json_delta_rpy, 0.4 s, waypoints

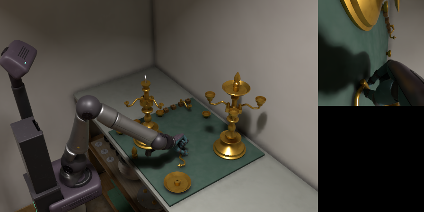R 558 -185 28, 54 -38 -75, 57 82 -1, 0, tips 16 38 124, 18 56 126, 6 45 63, -10 42 56, -22 41 51. Base. Camera -218 -1239 1258, 42 69 -59, 85 -53 -3

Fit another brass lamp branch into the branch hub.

{"arm": {"position": {"x": -0.9, "y": -0.9, "z": -2.0}, "rotation": {"roll": -0.1, "pitch": 0.4, "yaw": 0.0}, "grip": 0.07, "thumb": {"thumb_x": 0.4, "thumb_y": -7.5, "thumb_z": -0.2}, "index": {"index_x": 0.3, "index_y": 8.0, "index_z": -0.2}, "middle": {"middle_x": 0.0, "middle_y": -0.5, "middle_z": 2.5}, "ring": {"ring_x": 0.0, "ring_y": -1.4, "ring_z": 1.1}, "little": {"little_x": 0.7, "little_y": -0.7, "little_z": 0.1}}, "base": {"forward": 0.0, "left": 0.3, "turn_left": 0.0}}
